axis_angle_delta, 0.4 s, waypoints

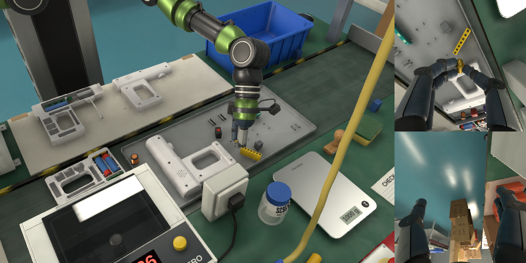R -4 -461 994, -4 -31 -95, 99 -14 0, 126, tips 0 -75 146, 12 74 147, -12 74 147. L 607 247 817, -2 2 -100, 80 -60 -3, 7, tips 0 12 144, 12 -14 146, -12 -11 145. Base. Camera 1018 -201 1469, -55 41 -72, 57 82 4

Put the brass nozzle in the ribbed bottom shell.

right position: 0.0 0.0 0.0
left position: -0.5 -16.1 -0.3; rotation: 0.00 0.00 -1.00 29.4; gripper: 0.0; thumb: 0.0 -0.8 -0.3; index: 0.0 1.0 -0.4; middle: 0.0 0.5 -0.2
